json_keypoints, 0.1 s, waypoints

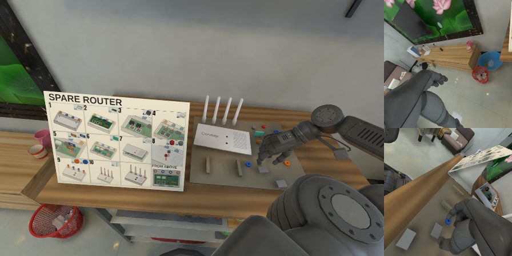R 158 -488 67, 0 0 -100, 59 81 0, 27, tips 15 18 124, 15 76 125, 6 44 74, -10 40 66, -21 39 59. L 296 417 327, 0 0 -100, -98 -17 0, 96, tips 15 12 123, 21 -106 124, 4 -106 125, -13 -107 122, -28 -104 102. Base. Head -39 40. Camera 108 -54 533, 52 -48 -70, -63 -77 7
{"right": {"points": [157.6, -487.8, 186.6, 143.7, -507.4, 66.7, 171.5, -468.9, 66.6], "thumb": [15.0, 17.5, 124.1], "index": [15.5, 76.1, 125.5], "middle": [6.3, 43.8, 73.9], "ring": [-9.6, 40.1, 66.3], "little": [-21.3, 38.7, 59.4]}, "left": {"points": [295.4, 417.7, 447.0, 238.6, 407.4, 326.9, 352.9, 427.6, 327.2], "thumb": [15.1, 12.0, 123.1], "index": [21.1, -105.7, 124.2], "middle": [4.0, -106.2, 125.3], "ring": [-12.5, -106.9, 121.5], "little": [-28.1, -104.4, 102.2]}, "base": [0.0, 0.0, 0.000], "head": [-0.686, 0.700]}

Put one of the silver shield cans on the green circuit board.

{"right": {"points": [156.6, -487.8, 172.1, 143.1, -507.1, 52.2, 170.4, -469.3, 52.1], "thumb": [15.1, 17.6, 124.1], "index": [15.5, 76.2, 125.5], "middle": [6.2, 44.7, 72.8], "ring": [-9.7, 40.3, 65.6], "little": [-21.1, 38.6, 59.3]}, "left": {"points": [295.1, 417.8, 447.1, 238.7, 407.5, 326.8, 353.0, 427.3, 327.4]}, "base": [0.4, 0.3, 0.000], "head": [-0.676, 0.696]}
